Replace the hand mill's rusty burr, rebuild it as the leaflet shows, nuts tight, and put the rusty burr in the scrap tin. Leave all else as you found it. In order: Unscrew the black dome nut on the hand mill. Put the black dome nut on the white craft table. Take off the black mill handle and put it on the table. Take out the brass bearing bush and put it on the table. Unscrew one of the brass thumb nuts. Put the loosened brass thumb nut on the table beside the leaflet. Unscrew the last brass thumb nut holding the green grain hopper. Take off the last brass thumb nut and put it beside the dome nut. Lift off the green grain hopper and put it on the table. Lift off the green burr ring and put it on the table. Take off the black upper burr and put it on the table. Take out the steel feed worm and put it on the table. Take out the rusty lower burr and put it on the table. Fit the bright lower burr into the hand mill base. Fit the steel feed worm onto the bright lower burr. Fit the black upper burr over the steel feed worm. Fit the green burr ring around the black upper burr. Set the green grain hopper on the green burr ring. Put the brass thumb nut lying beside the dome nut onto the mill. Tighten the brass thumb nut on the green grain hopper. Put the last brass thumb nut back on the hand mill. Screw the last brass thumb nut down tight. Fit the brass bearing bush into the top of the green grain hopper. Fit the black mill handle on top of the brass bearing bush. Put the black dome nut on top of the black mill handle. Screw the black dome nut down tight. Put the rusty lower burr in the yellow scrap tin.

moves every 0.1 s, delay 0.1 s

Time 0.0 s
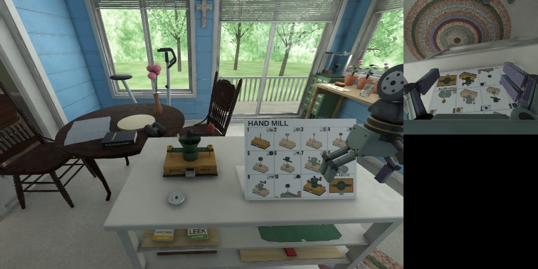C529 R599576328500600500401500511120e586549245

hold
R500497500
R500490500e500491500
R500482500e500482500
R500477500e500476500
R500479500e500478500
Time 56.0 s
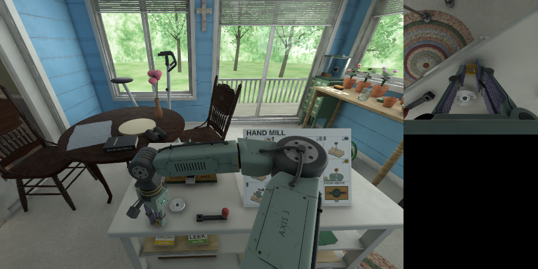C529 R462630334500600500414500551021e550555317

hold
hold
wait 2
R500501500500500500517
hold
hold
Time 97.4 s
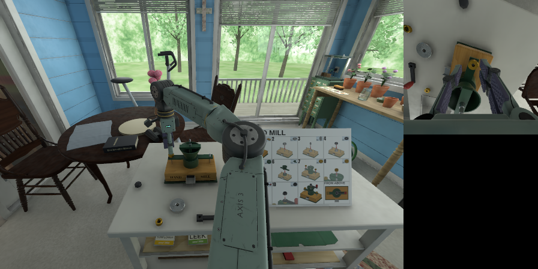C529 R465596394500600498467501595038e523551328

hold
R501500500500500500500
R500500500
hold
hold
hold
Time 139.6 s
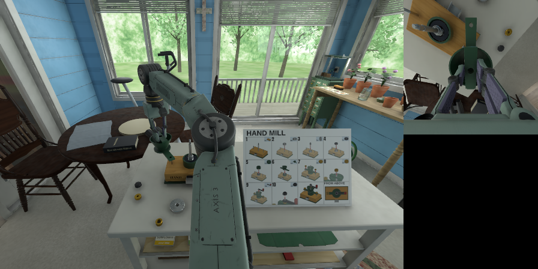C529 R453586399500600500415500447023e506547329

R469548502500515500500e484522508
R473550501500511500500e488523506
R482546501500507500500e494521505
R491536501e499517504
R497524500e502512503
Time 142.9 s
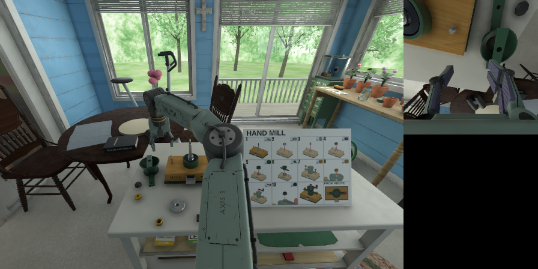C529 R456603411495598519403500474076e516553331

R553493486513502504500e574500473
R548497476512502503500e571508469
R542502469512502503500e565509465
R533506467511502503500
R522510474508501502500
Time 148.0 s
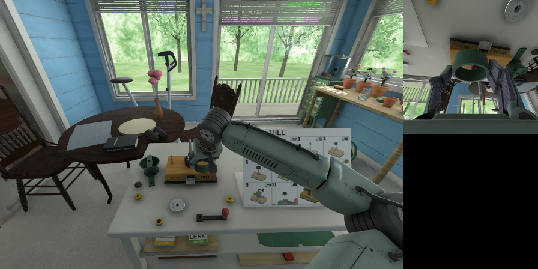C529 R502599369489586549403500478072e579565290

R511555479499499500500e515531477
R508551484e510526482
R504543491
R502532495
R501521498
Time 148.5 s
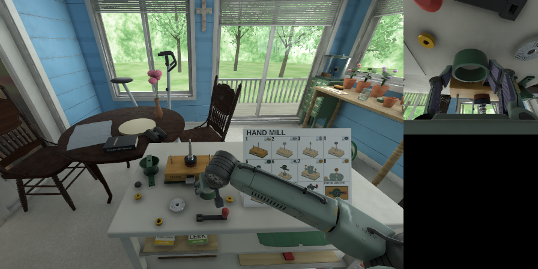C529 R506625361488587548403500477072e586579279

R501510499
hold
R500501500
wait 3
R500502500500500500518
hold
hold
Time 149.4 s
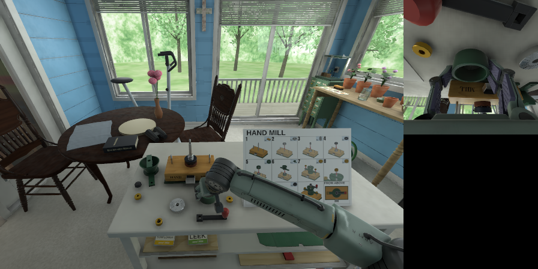C529 R506629361488587549403500477073e587583279

hold
hold
hold
R500493500
R500482500
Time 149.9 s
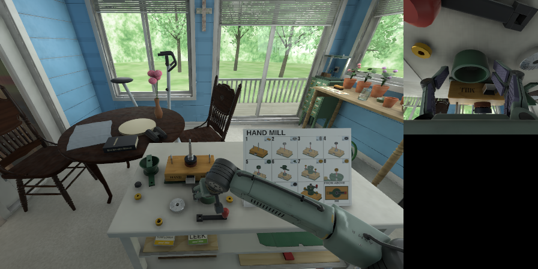C529 R506629361488587549403500477090e587583279

R498472504e497483506
R494467511e494478513
R489466522
R482467533500501500500
R478468542
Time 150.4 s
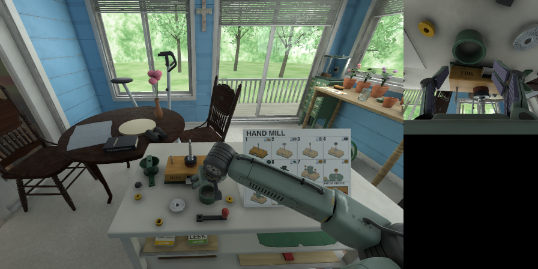C529 R504616365488587548403500477090e584576284

R475471546e471479542
R475476547500501500500
R475480546
R479489539501501500500
R484499530
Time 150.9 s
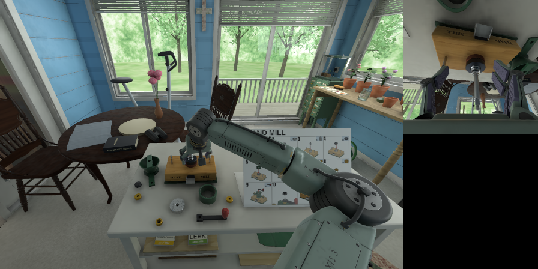C529 R492602388489587548402500478090e569566305

R492505517
R497504507
Re500497499
hold
hold
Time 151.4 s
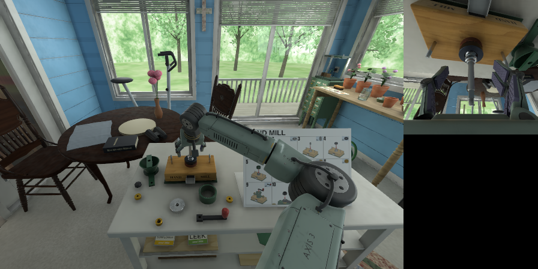C529 R487602396489587549402500479090e563566311

hold
R501508500500501500484
R501515500
R500517500
R500514499
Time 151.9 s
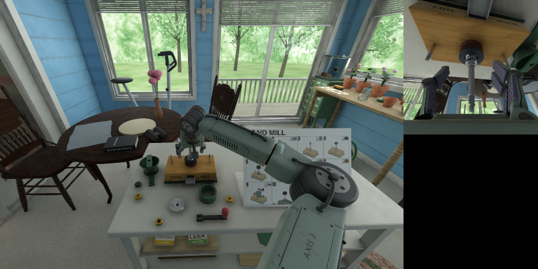C529 R487605396490587549402500480085e563567311

R500511499
R500510500
hold
hold
hold
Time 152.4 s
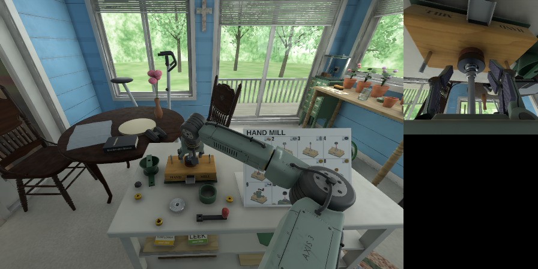C529 R487610396490587549402500480074e564570311

R500500500500500500460
R500500500500500500460
R500500500500500500460
R500500500500500500460
R500500500500500500460
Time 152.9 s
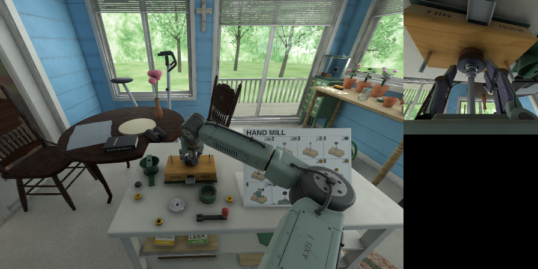C529 R487610396490587549402500480056e564570311

R500500500500500500490
R500500500500500500490
R500500500500500500490
R500498500
R500487500
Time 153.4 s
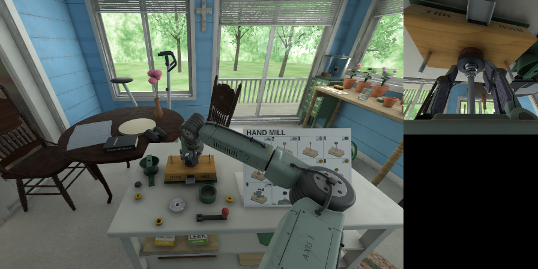C529 R487610396489587549402500480054e564570311

R500472500e498485499
R500459500e495476499
R500453499
R500453499
R499453500
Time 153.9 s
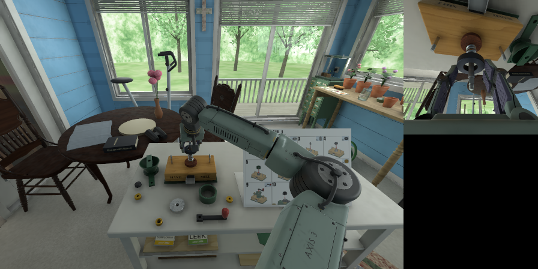C529 R487594396489587549402500479053e562563311

R498455499e491477499
R496463495e492478498
R489481486
R479502476
R472523469501499500500
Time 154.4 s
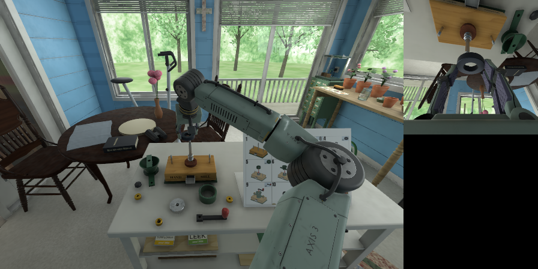C529 R484577392490587549402500480053e559553311

R470536466e503508501
R471544466499499500500e502510503
R472547466499499500500e498511506
R473548468e497514508
R474550470e495515510
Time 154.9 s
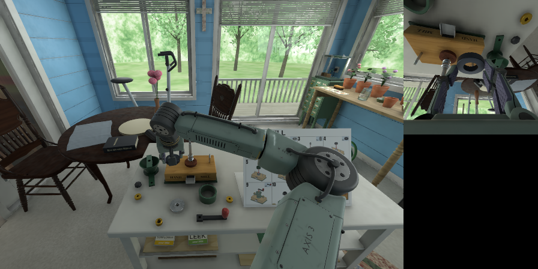C529 R469597375489586549402500478053e559557312

R476553472499499500500e493518512
R479552475e491519513
R484549481499499500500e494519511
R490540488e496517508
R496529494500499501500e498516504
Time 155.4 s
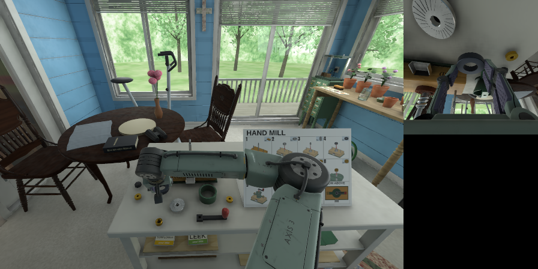C529 R459623363489587549403500477053e555566318

R499518497e501510501
hold
hold
hold
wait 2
R500502500499500500520
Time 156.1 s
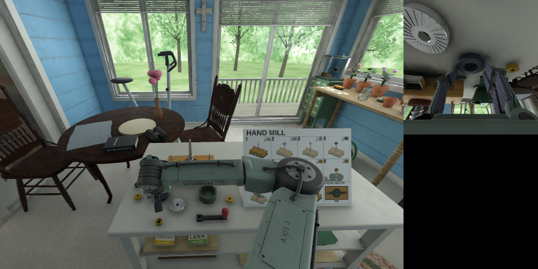C529 R458629362488586549403500476053e555570319

hold
hold
hold
hold
hold
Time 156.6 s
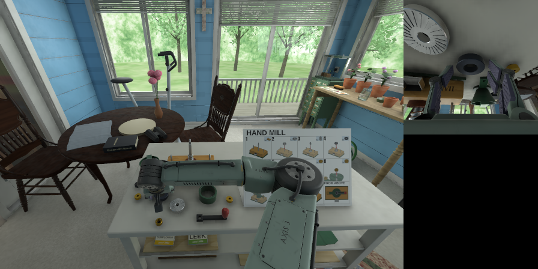C529 R458630362488587548403500476074e555570319

R500494501
R500483501
R502476502498500499500
R504477503494501498500
R508478508489501497500
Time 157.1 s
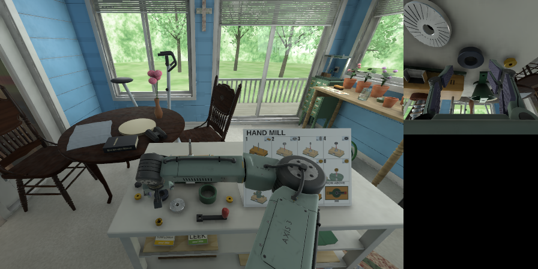C529 R458624363488587548403500476073e555568318

R511477513487501497500e494487501
R514476517486501497500e494487501
R517476519486501497500
R520476522486500497500
R523474526486501496500
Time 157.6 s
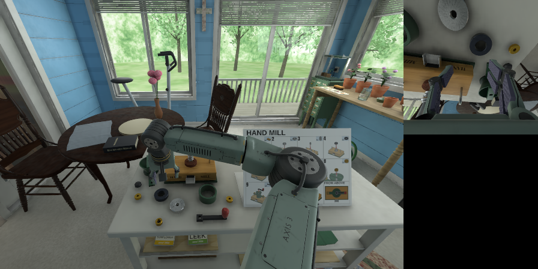C529 R465612369493596528402500478073e552562319

R526474531486501496500
R530471537487501497500
R533474540490501498500e480488508
R534480540493501498500
R530490535496501498500
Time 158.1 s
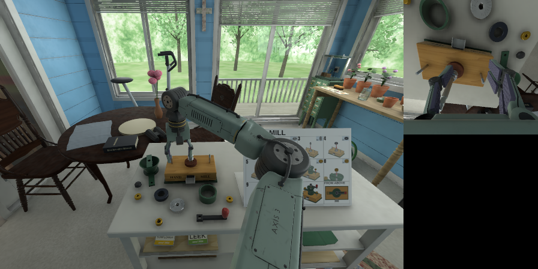C529 R478599385498600504402499479073e544558323

R520504525498500498500
R510510513
R504507506
hold
R500501500
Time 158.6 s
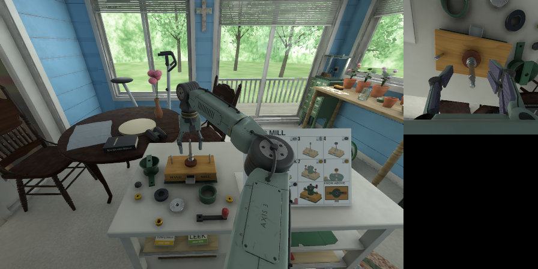C529 R488598397500600500402500479073e539559325

hold
hold
hold
R500505500500500500466
R499509500
R499512500
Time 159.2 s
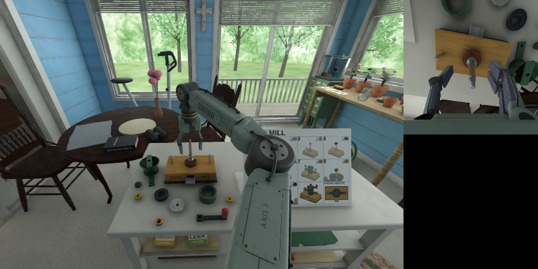C529 R487599397500600500402500479073e539559325

R499511499
R500511499
R500512500e503503499
R500512500
R500510500
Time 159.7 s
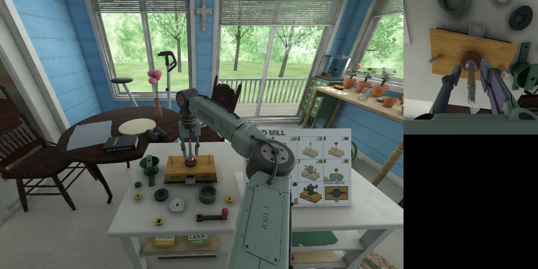C529 R487605396500600500402500479039e540562326

R500506500
hold
hold
hold
R500500500500500500460
hold
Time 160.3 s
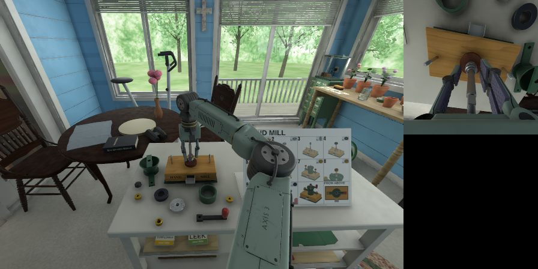C529 R487608396500600500402500479040e541563326

hold
hold
hold
hold
hold
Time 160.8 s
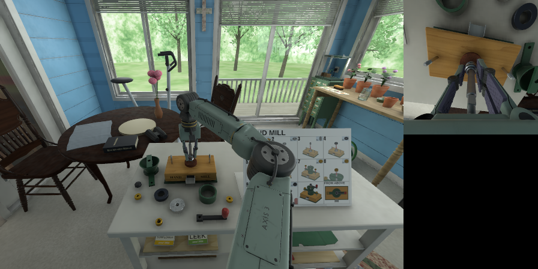C529 R487608396500600500402500479024e541563326

hold
hold
hold
R500492500
R500479500
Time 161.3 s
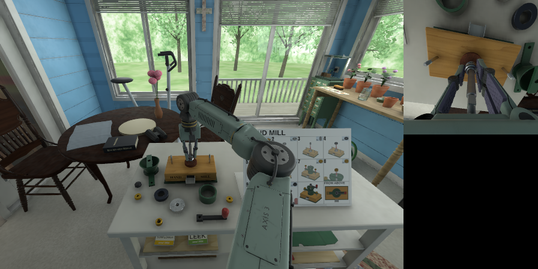C529 R487608396500600500402500479024e541563326

R500465500
R500457499e490478498
R500453500e487475497
R500451500e485476497
R499455499e484478498
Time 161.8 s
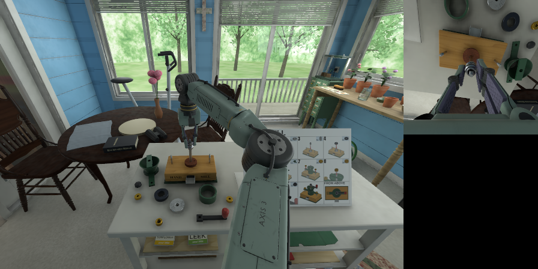C529 R487588396500600500402500479024e537555325

R498461498500500500500e485481498
R492475490e494487496
R483493478e507495495
R474512467e517503494
R468524460e518508496
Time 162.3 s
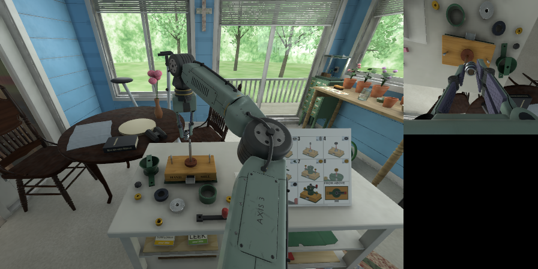C529 R482576390500600501402500479023e533547323

R466532456499499500500e516512498
R467534457e512513500
R467536458499499501500e508513502
R466539458e504513503
R467541459
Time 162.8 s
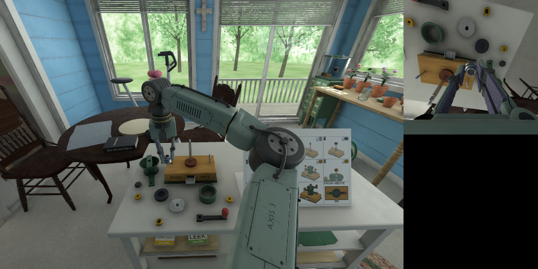C529 R466592369501600501402501478023e540552322

R468542460499499501500
R469543461
R469545462e489516510
R474544467e489514509
R481541475e490514508
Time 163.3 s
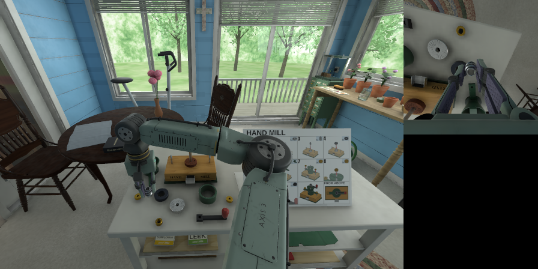C529 R450614349501600500403501477023e538559326

R489532486500499500500
R495522494
R499512499
hold
hold
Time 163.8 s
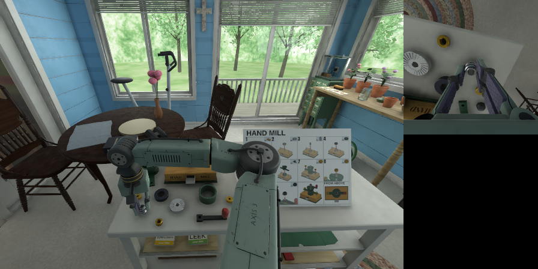C529 R446627344501600500403501476024e534565329

hold
hold
R500501500
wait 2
R500501500500500500540
R500501500500500500540
R500501500500500500540
R500500500500500500540
R500500500500500500538
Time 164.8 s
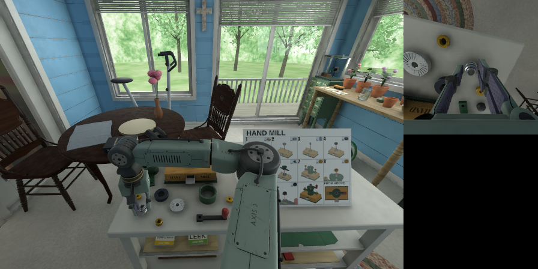C529 R446627344501600500403501476036e535565329

hold
hold
hold
hold
hold
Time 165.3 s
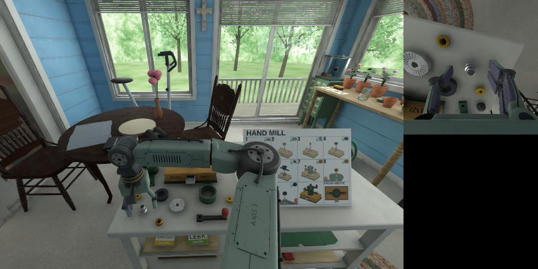C529 R446627344501600500403501476073e535565329

R502495503501502501500
R506485508503505501500
R514476517507509501500
R523471529510514501500e519480486
R530472539511516501500e520479484
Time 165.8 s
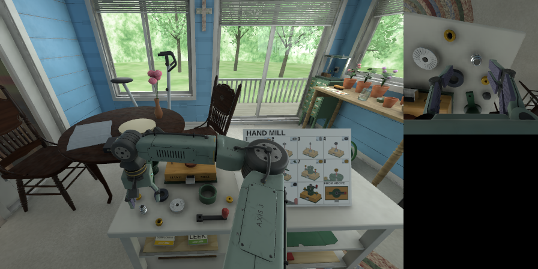C529 R450621349499600507401500485074e538563327

R534473545512517501500e520481483
R536476546513518500500e518483484
R537478547513518499500
R537481547513517498500
R538484548513517497500e506502497
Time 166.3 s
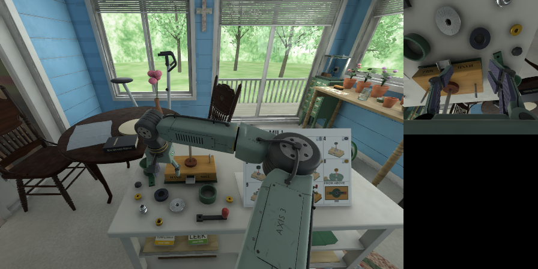C529 R467608372504596527401500516074e547554319

R539488548513518496500e504506500
R537493546512517496500e500503501
R531500539511515496500
R521507526508511496500
R511510515505506497500
